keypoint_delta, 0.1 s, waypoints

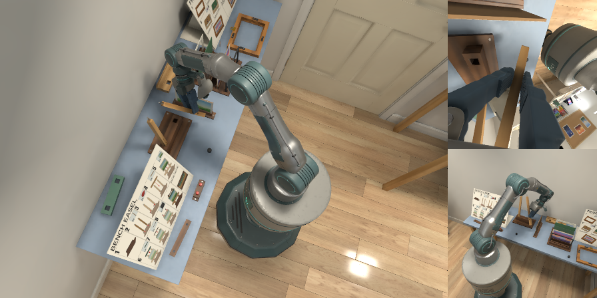R -6 1344 650, 27 82 -50, 74 -51 -43, 17. Base. Camera 1525, 8 94 33, 100 -9 0

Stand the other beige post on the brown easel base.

R471510524452477459446494472 B501501500
